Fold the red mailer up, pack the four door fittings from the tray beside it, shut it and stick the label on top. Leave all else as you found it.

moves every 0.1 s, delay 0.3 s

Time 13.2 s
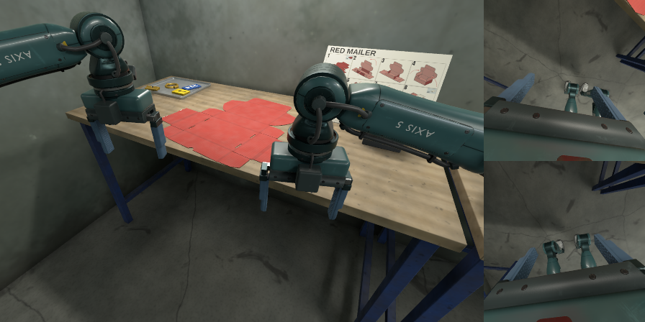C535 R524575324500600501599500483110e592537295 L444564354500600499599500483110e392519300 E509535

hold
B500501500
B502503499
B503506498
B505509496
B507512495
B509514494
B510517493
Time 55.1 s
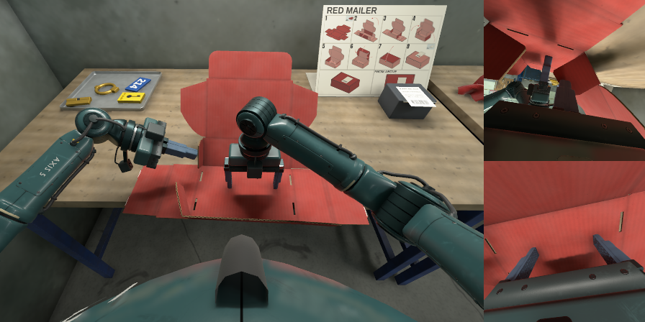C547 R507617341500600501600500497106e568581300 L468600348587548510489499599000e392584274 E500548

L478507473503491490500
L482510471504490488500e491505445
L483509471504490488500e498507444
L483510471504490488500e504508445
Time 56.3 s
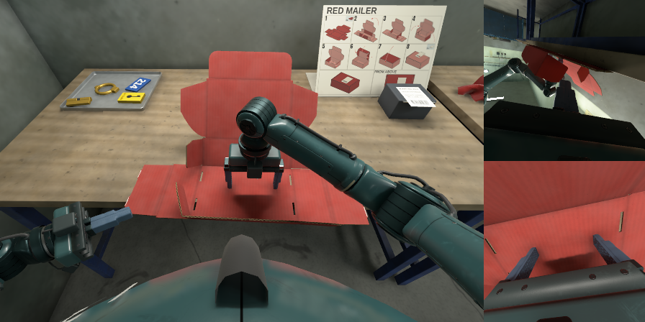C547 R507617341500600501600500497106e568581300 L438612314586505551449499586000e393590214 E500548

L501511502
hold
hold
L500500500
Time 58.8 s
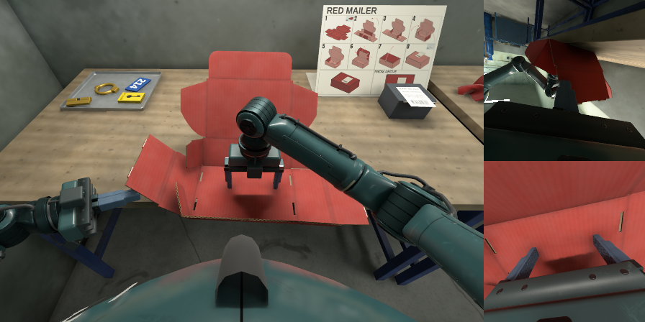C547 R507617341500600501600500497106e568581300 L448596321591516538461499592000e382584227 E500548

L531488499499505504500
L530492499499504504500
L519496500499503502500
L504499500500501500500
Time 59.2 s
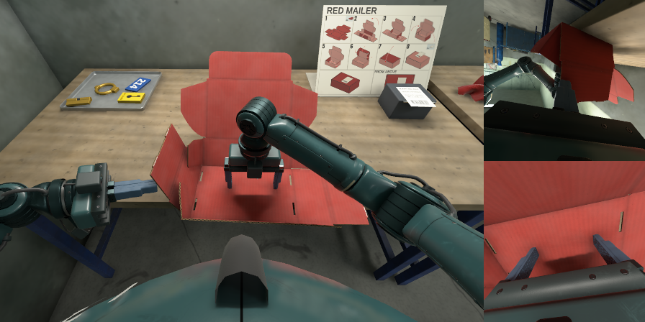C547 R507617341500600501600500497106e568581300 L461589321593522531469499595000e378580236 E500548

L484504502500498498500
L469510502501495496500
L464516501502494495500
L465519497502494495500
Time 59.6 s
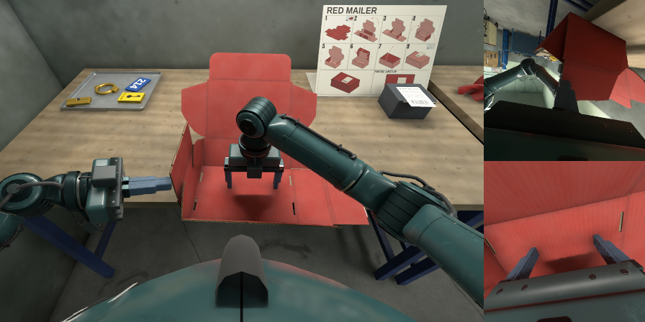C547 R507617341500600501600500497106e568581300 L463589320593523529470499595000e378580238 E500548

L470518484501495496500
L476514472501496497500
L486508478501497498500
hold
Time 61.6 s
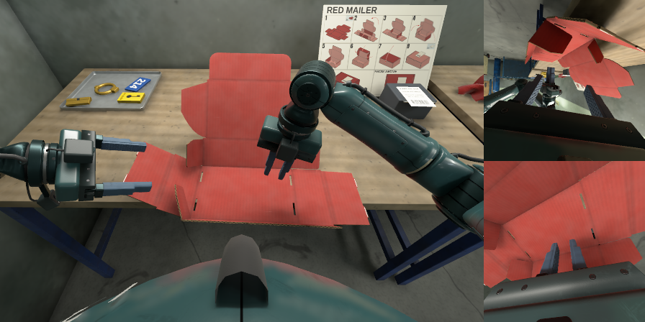C547 R518597333481598498594518472013e589571299 L457579325581547535469483594084e366554246 E500548

R513498489497513510500 L526500516500505513500
R516498488496515511500 L527500514500506515500
R516498488497515511500 L522501510501507515500
R515498488497515510500 L518503506501509514500
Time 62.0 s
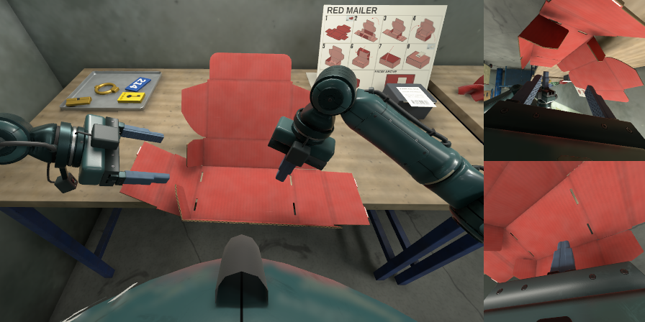C547 R522597330471596499587526458000e596574292 L466579331576558531476480595084e374567261 E500548

R515497488497515510500 L515504504501510513500
R516497488497516511500 L514505503501510513500e517495530
R516497488497515511500 L513505501501510513500e516492528
R517497489497515511500 L512505501502510512500
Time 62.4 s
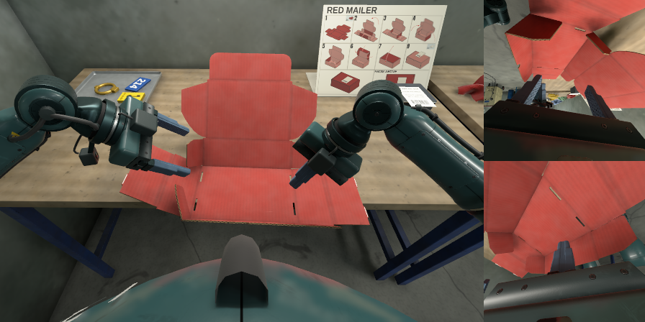C547 R528596325458591503573535441000e605576283 L474580333566571524491476597084e382569275 E500548

R516497489497515511500 L512505501501511512500
R516498489497515511500 L512505501501511513500
R517498489497515511500 L512505502501510513500
R517497489497515511500 L512505501501510512500
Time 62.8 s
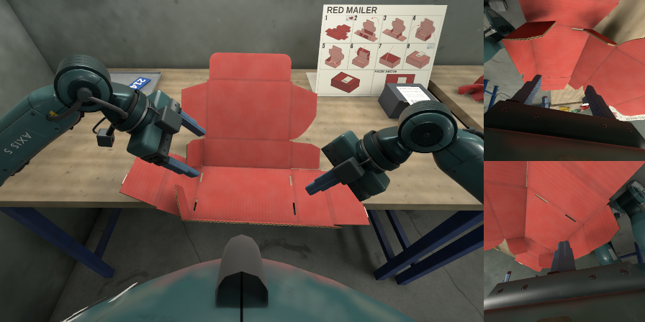C547 R535594320445583511550543425000e616575268 L479582334555582516510474596084e389567287 E500548

R517497489497515510500 L512505501501510512500
R514497491497513509500 L510504501501509510500
R511498493497510508500 L508503501501507508500
R509499494498509507500e507478478 L506503501501506508500
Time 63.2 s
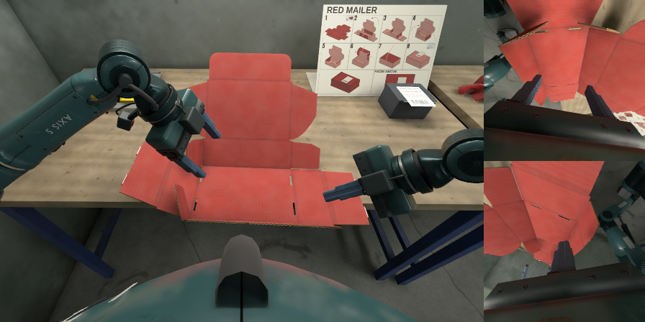C547 R543593315435573522522546414000e628564246 L485585335539592509532477592084e401563299 E500548

R510499493498510507500e499503470 L508504502501507509500
R513500490497512509500e489527458 L510506502501509510500
R514503489496514511500e483533453 L511512502501510512500
R511505488495514512500 L511518502501510513500
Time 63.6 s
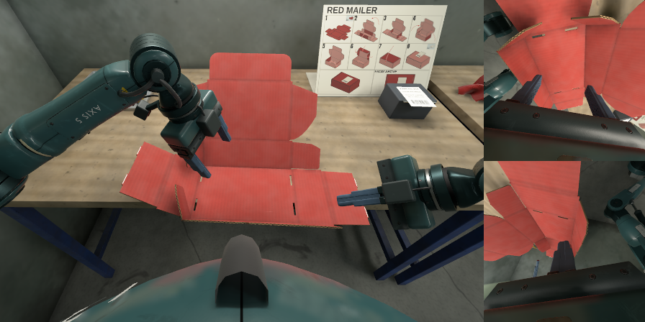C547 R548592312431566530503544410000e631556235 L488586335528596507545480587084e408561305 E500548

R506509488494512513500 L510528503499510512500
R502512489493511514500 L508538502498508510500
R498515489493510515500 L507545502498507508500
R496517488493509515500 L506547502498506506500
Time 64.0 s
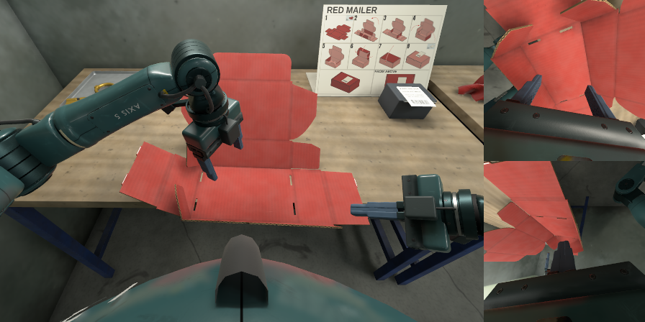C547 R552594307427556540478536409000e622569216 L493594336511599505560490579084e418559309 E500548

R495519488492508515500 L504540501498505505500
R494519489492508515500 L502528500499503503500
R492520489493508515500 L501517500
R490520490493508515500 L500512501
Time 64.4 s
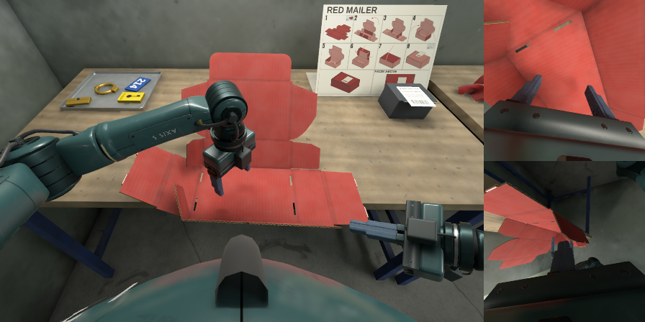C547 R551601302422543545459519411000e613575204 L495613336501600501568499573084e425565309 E500548

R484520494495506511500 L500510500500500500500
R477519500 L500510500
R479513503 L500508500
R490506503499500500500 L500508500
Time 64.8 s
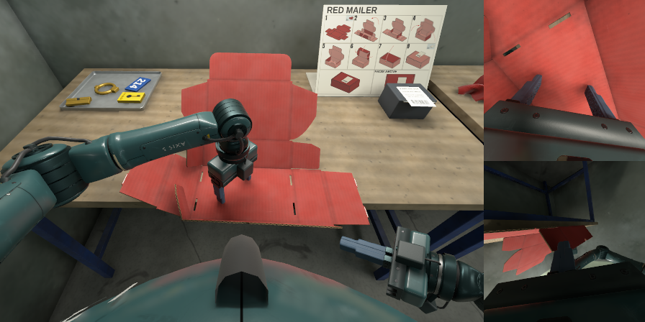C547 R546610298419531550447501415000e603581197 L495619337500600500569500573084e425567309 E500548

hold
hold
hold
hold
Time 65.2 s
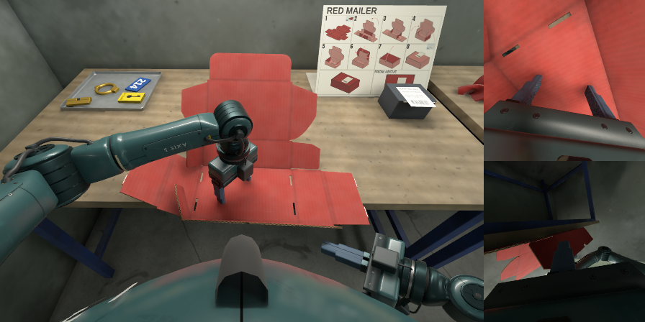C547 R540613299419530551447500415000e602584199 L496619337500600500569500572085e426567309 E500548

R507494511500498500500
R513489522500496499500
R511486528499495498500
R503486529498495497500
R495488529498495496500
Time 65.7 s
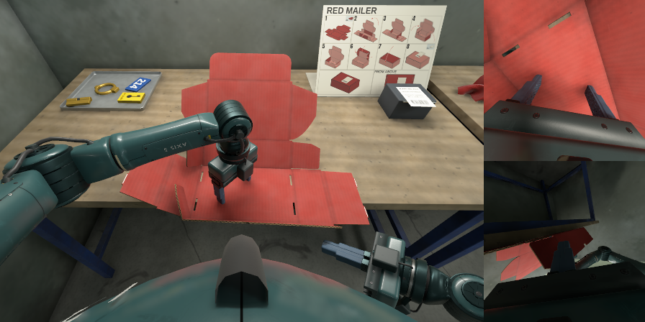C547 R542611302418530549449500414000e605585204 L496619337500600500569500572085e426567309 E500548

R489489529498495496500
R482491526498494495500
R476493521498492495500
R472496513498491495500
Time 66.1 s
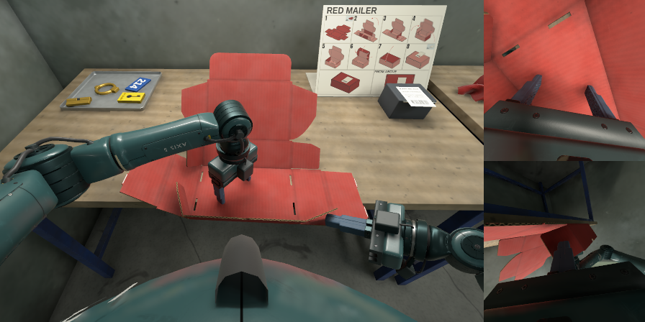C547 R543606314416536542456500410000e613585222 L496619337500600500569500572085e426567309 E500548

R468499506498490495500
R467502498498489495500
R469504491499489495500
R475506486499486496500
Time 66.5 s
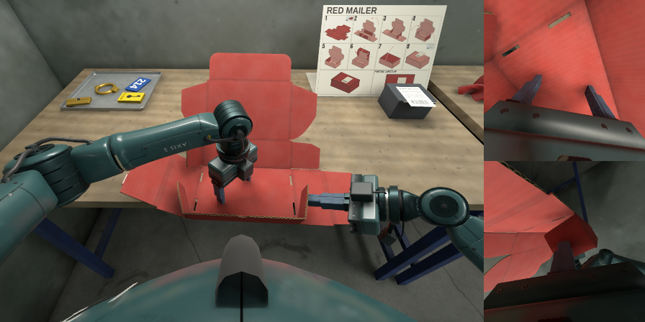C547 R532603321415544530467501406000e613588241 L496619337500600500569500572085e426567309 E500548

R482506486499484498500
R491504491500489499500
R499501498500497500500
R511497510500507502500
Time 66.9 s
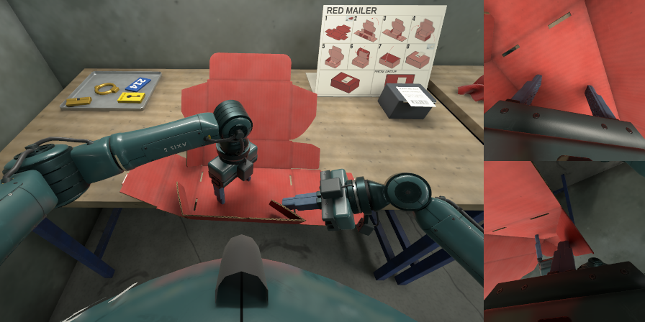C547 R520605317414550513486500401000e609591250 L496619337500600500569500572085e426567309 E500548

R524493520500514503500
R537492521
R546493520500502499500
R551495519500494496500
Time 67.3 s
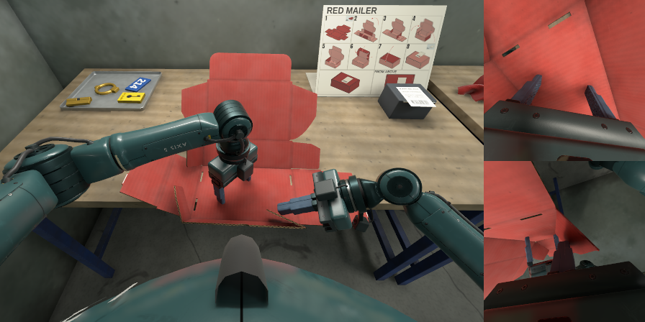C547 R522605318414549513485500401000e611589248 L496619337500600500569500572085e426567309 E500548

R550496520499488494500
R543499529499490494500
R535503540499494496500
R528506547500497497500
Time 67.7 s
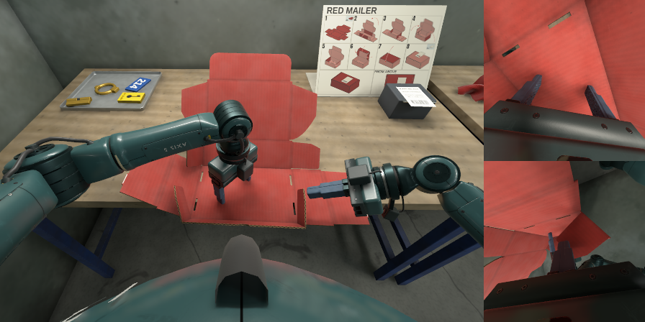C547 R542602326415551513485501401000e616582252 L496619337500600500569500572085e426567309 E500548

R522508551500499497500
R514513553
R505517553500501498500
R495520550
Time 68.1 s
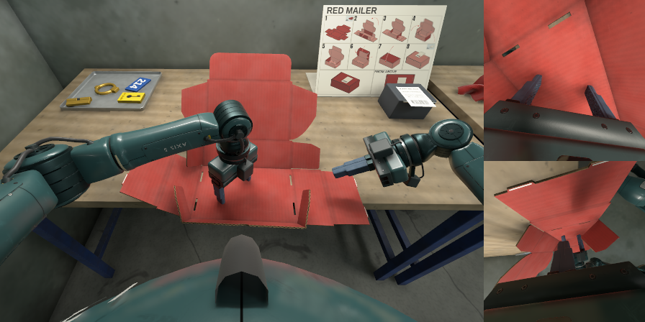C547 R557603343417556505494501400000e611581269 L496619337500600500569500572085e426567309 E500548

R486522543
R474521526
R468518510
R477512502
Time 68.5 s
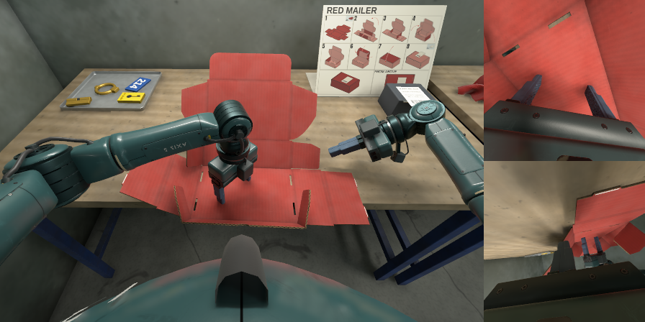C547 R558608362418557505494500400000e601579284 L496619337500600500569500572085e426567309 E500548

R491505501
hold
hold
hold
